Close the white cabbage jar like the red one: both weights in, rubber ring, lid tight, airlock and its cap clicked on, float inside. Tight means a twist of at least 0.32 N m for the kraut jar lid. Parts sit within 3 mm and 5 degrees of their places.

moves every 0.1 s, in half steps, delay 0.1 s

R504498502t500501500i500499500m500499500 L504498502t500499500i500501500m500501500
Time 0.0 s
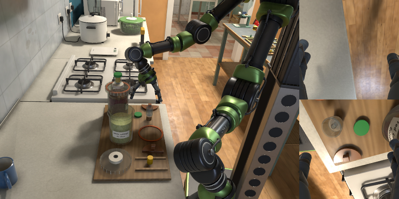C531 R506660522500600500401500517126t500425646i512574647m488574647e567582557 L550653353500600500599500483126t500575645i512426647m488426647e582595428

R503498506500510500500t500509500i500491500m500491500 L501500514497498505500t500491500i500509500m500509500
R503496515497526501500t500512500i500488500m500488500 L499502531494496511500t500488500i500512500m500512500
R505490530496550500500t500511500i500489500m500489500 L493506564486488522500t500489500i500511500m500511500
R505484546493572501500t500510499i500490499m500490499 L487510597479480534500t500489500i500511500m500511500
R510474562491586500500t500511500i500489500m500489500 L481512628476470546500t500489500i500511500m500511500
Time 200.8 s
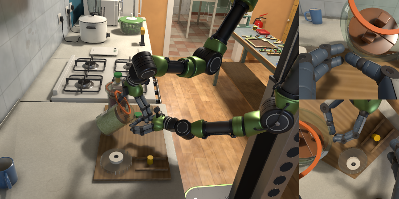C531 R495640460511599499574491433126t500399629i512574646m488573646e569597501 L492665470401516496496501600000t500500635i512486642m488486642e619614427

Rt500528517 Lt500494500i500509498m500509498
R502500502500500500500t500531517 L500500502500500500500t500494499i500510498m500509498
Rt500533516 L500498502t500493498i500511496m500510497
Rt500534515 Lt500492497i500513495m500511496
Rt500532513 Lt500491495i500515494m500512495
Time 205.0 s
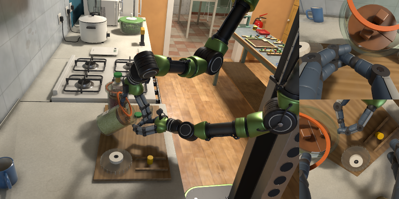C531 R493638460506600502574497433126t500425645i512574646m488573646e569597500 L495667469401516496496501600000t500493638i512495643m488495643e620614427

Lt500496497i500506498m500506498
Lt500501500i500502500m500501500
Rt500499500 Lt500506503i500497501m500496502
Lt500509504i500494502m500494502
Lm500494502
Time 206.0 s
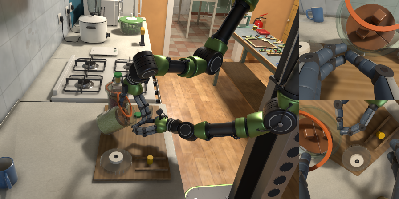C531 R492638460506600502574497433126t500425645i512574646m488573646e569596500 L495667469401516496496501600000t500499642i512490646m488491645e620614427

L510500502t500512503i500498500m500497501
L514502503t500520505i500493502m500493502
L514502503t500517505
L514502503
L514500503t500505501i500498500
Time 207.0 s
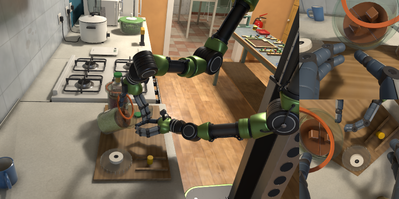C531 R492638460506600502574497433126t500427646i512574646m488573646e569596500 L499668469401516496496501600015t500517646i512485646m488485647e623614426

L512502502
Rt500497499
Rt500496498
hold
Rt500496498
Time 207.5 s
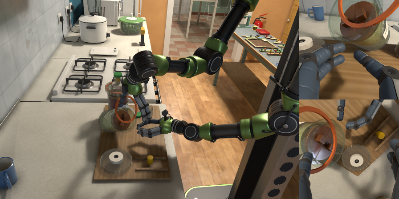C531 R492638460506600502574497433126t500427647i512574646m488573646e569596500 L501668469401516496496501600014t500516646i512485646m488485647e624614425

Rt500496498
hold
hold
hold
hold
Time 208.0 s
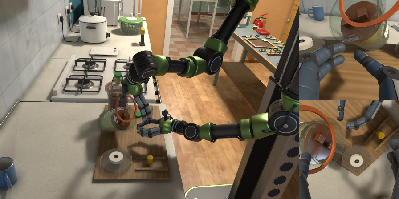C531 R492638460506600502574496433126t500425645i512574646m488573646e569596500 L501668469401516496496501600014t500516646i512485646m488485647e625614425

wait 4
L515494499t500505500i500494500m500494500
Rt500498499 L525490497t500514500i500486500m500486500
L536486493t500521500i500479500m500478500
L540484492500502498500t500525499i500474500m500474500
L543480490499502494500t500527499i500472500m500472500
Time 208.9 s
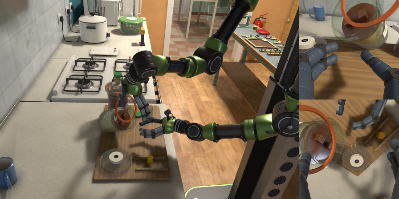C531 R492638460506600502574496433126t500425646i512574646m488573646e569596500 L504667469401516496496501600046t500532646i512470647m488470647e628614424

L543476490500504490500t500528500i500472500m500472500
L539472490499508484500t500527500i500472500m500476500
L537468489500510480500t500522499i500478499m500482500
L533464488501510476500t500513499m500486499
L533466486500510471500
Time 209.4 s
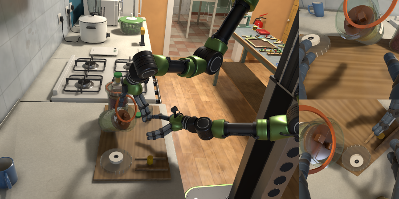C531 R492638460506600502574496433126t500425645i512574646m488573646e569596500 L512662467403525501501501600125t500572646i512429647m488432647e638613420

L531468486500510471500
L529474488498510471500
L520482490
hold
hold
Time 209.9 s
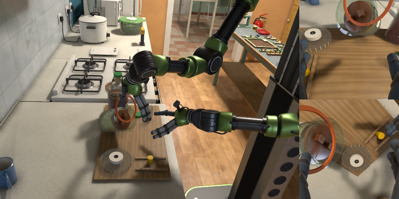C531 R492638460506600502574496433126t500425645i512574646m488573646e569596500 L518657464409541507507500600126t500575645i512426646m488426647e646612418

L502498502500500498500
hold
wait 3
L502498502
Re496508499 Le502510500
Re496516499 Le504518499
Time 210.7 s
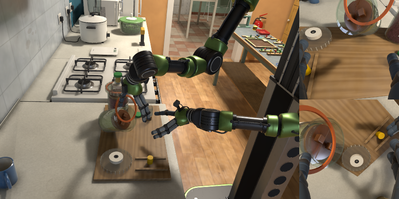C531 R492638460506600502574496433126t500425645i512574646m488573646e569596500 L518656464410542507508500600126t500575645i512426646m488426647e647611418

Re495526497 L502498502e506528499
R502498502e493532496 Le506536499
Re491536494 Le507542497
Re489540494 Le507548497
Re487544493 Le506552499
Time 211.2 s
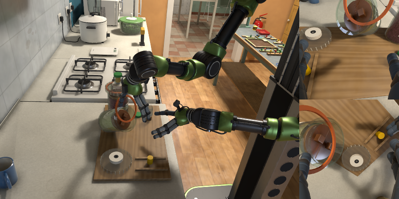C531 R492638460506600501574496433126t500425645i512574646m488573646e568601499 L518656464410542507508500600126t500575645i512426646m488426647e648617418

Re487544493 Le506554499
Re486544491 Le504556499
R499498504e486542491 Le502554500
Re486540491 Le502552500
Rt500498499e487536493 Le500548500
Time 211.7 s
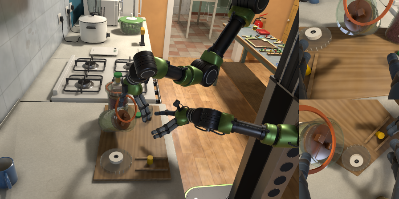C531 R492638460506600502574496433126t500425645i512574646m488573646e566610498 L518656464410543507508500600126t500575645i512426646m488426647e649627417

R501500504e489530494 L502500502e500542500
Re491524494 Le500534502
hold
hold
hold
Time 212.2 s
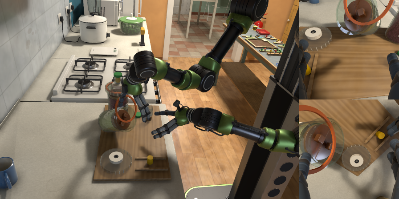C531 R492638460506600502574496433126t500425645i512574646m488573646e564616497 L518656464410542507508500600126t500575645i512426646m488426647e649635417

hold
L505504505485504505500
L508508510469508512500
L513512515449514518500
L515514517438518522500
L514514519430520524500
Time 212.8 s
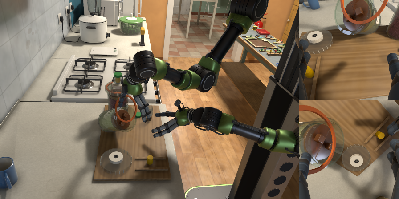C531 R492638460506600501574496433126t500425645i512574646m488573646e564616496 L518657465408539505511513599126t500575645i512426646m488426647e649635416

L514512519428522524500
L512510519426522524500
L511508517426522522500
L509506516426520522500
L507504514424520521500
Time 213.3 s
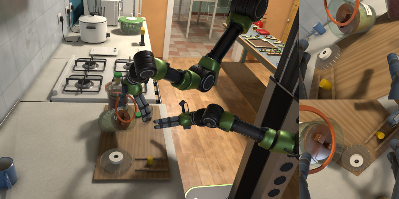C531 R492638460506600501574496433126t500425645i512574646m488573646e564616496 L521659468403525503518560578126t500575645i512426646m488426647e648635413

L505502513425518519500
L503502513425518519500
L502500513425516519500
L502500513423516519500
L502500513423514517500
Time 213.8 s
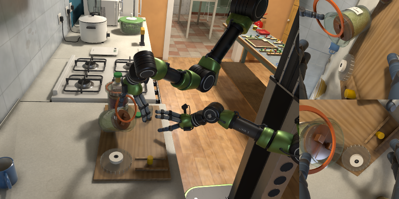C531 R492638460506600501574496433126t500425645i512574646m488573646e564616496 L522660470401513506515592536126t500575645i512426646m488426647e645635411

L500502510423514517500
L500502510423512515500
L498502512422512515500
L498502512422510515500
L498502512422510515500
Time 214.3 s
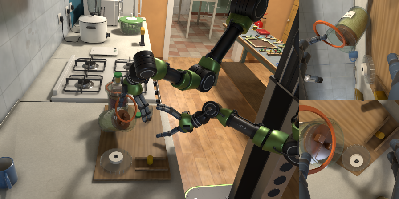C531 R492638460506600501574496433126t500425645i512574646m488573646e564616496 L521660472401506511504598483126t500575645i512426646m488426647e640636412

L498502512422508513500
L497502514420506512500
L495500513420504510500
L495498515421504508500
L495498515421502506500
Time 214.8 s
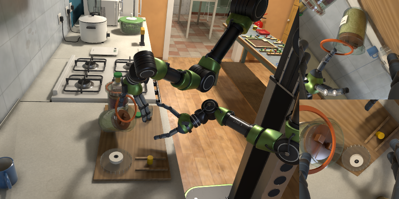C531 R492638460506600501574496433126t500425645i512574646m488573646e564616496 L520661475401504514494575435126t500575645i512426646m488426647e635637415

L494496517420502504500
L494496517420502502500
L492496519420502502500
L492496519420500500500
L492496519420500500500
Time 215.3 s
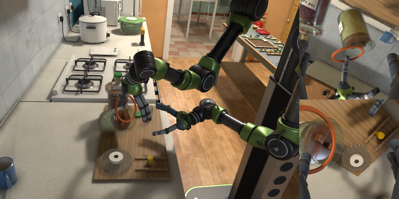C531 R492638460506600501574496433126t500425645i512574646m488573646e564616496 L519661477401509513491530405126t500575645i512426646m488426647e629638421

L492496521421500498500
L492496519421500498500
L490496520421498498500
L490496520419498496500
L488496520419498496500
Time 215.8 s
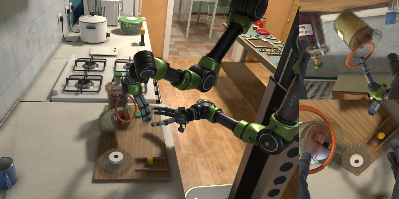C531 R492638460506600501574496433126t500425645i512574646m488573646e564616496 L517660481401515506490476403126t500575645i512426646m488426647e624638427

L488496520420498494500
L487496522420498494500
L485496522420496494500
L483496521420496492500
L482498521420496492500
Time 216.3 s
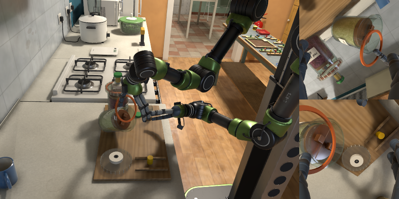C531 R492638460506600501574496433126t500425645i512574646m488573646e564616496 L514660484402520495490429430126t500575645i512426646m488426647e620638433

Rt500498500 L480496520422494490500
L478498520420494490500
L476496518423492488500
L472498515421492486500
L467498514422490484500
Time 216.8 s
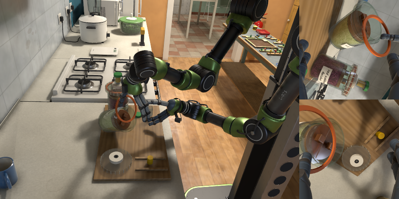C531 R492638460506600501574496433126t500426646i512574646m488573646e564616496 L510659488404519480486404476126t500575645i512426646m488426647e615637439

Rt500497498 L462498509422490482500
Rt500496498 L456498505424488481500
L453498501427486479500
L454498497435486481500
Rt500497498 L460498496447488481500
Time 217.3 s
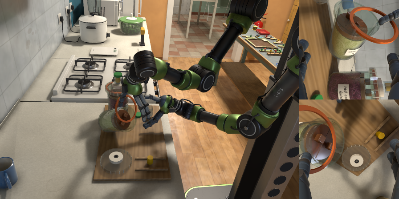C531 R492638460506600501574496433126t500425646i512574646m488573646e564616496 L502659489408516463474407525126t500575645i512426646m488426647e610635444

L474498497464492487500
L486498497
hold
Rt500498499
hold
